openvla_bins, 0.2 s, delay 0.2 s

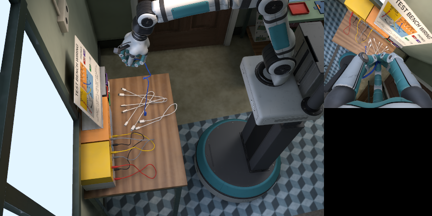R -127 -186 1266, -30 51 81, 17 -80 57, 8, tips 0 -10 146, 10 -3 146, 9 10 146, -7 9 145, -14 -6 146. Base. Camera 2360, 0 -50 -87

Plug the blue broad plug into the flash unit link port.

126 124 121 128 126 129 0 128 128 128 128 128 128 128 128 128 128 128 128 128 128 128 128 128 128
